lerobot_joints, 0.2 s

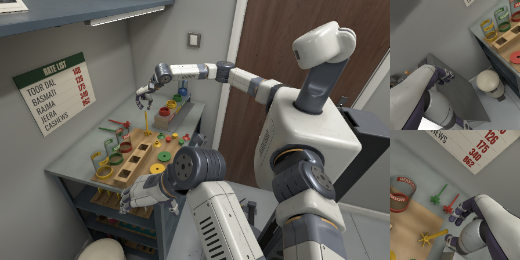R joints 88 43 -87 81 64 -63 43, 702 -250 1046, 0 0 -100, 100 0 0, 24, tips 15 28 124, 24 66 125, 6 67 125, -10 40 66, -22 39 60. L joints 116 88 -92 140 -100 82 -127, 400 311 1142, 0 0 -100, -100 0 0, 96, tips 15 12 123, 21 -106 124, 4 -106 125, -13 -107 122, -28 -104 102. Torso joints 736. Base. Camera 265 548 1589, 15 -78 -61, -97 -25 7
{"right_j1.pos": 88.4, "right_j2.pos": 43.3, "right_j3.pos": -86.6, "right_j4.pos": 80.8, "right_j5.pos": 64.3, "right_j6.pos": -63.4, "right_j7.pos": 42.7, "right_grip.pos": 25, "right_thumb_x.pos": 15.2, "right_thumb_y.pos": 27.6, "right_thumb_z.pos": 124.3, "right_index_x.pos": 23.6, "right_index_y.pos": 66.2, "right_index_z.pos": 125.4, "right_middle_x.pos": 5.9, "right_middle_y.pos": 66.7, "right_middle_z.pos": 125.0, "right_ring_x.pos": -9.9, "right_ring_y.pos": 40.3, "right_ring_z.pos": 65.9, "right_little_x.pos": -21.6, "right_little_y.pos": 39.1, "right_little_z.pos": 59.6, "left_j1.pos": 116.3, "left_j2.pos": 87.8, "left_j3.pos": -92.2, "left_j4.pos": 139.5, "left_j5.pos": -100.2, "left_j6.pos": 82.0, "left_j7.pos": -127.5, "left_grip.pos": 100, "left_thumb_x.pos": 15.0, "left_thumb_y.pos": 12.0, "left_thumb_z.pos": 123.1, "left_index_x.pos": 21.1, "left_index_y.pos": -105.6, "left_index_z.pos": 124.2, "left_middle_x.pos": 4.0, "left_middle_y.pos": -106.2, "left_middle_z.pos": 125.3, "left_ring_x.pos": -12.6, "left_ring_y.pos": -106.9, "left_ring_z.pos": 121.5, "left_little_x.pos": -28.2, "left_little_y.pos": -104.4, "left_little_z.pos": 102.2, "t1.pos": 735.9, "forward.pos": 0.0, "left.pos": 0.0, "turn_left.pos": 0.0}

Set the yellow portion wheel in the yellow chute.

{"right_j1.pos": 87.2, "right_j2.pos": 43.1, "right_j3.pos": -86.8, "right_j4.pos": 80.4, "right_j5.pos": 63.5, "right_j6.pos": -62.2, "right_j7.pos": 43.0, "right_grip.pos": 25, "right_thumb_x.pos": 15.3, "right_thumb_y.pos": 27.4, "right_thumb_z.pos": 124.4, "right_index_x.pos": 23.6, "right_index_y.pos": 66.4, "right_index_z.pos": 125.4, "right_middle_x.pos": 5.9, "right_middle_y.pos": 66.9, "right_middle_z.pos": 125.0, "right_ring_x.pos": -10.0, "right_ring_y.pos": 40.5, "right_ring_z.pos": 65.9, "right_little_x.pos": -21.4, "right_little_y.pos": 39.2, "right_little_z.pos": 59.5, "left_j1.pos": 116.3, "left_j2.pos": 87.8, "left_j3.pos": -92.3, "left_j4.pos": 139.5, "left_j5.pos": -100.2, "left_j6.pos": 82.0, "left_j7.pos": -127.5, "left_grip.pos": 100, "left_thumb_x.pos": 15.0, "left_thumb_y.pos": 11.9, "left_thumb_z.pos": 123.1, "left_index_x.pos": 21.1, "left_index_y.pos": -105.6, "left_index_z.pos": 124.2, "left_middle_x.pos": 4.0, "left_middle_y.pos": -106.2, "left_middle_z.pos": 125.3, "left_ring_x.pos": -12.6, "left_ring_y.pos": -106.9, "left_ring_z.pos": 121.5, "left_little_x.pos": -28.2, "left_little_y.pos": -104.4, "left_little_z.pos": 102.2, "t1.pos": 735.9, "forward.pos": 0.0, "left.pos": 0.0, "turn_left.pos": 0.0}
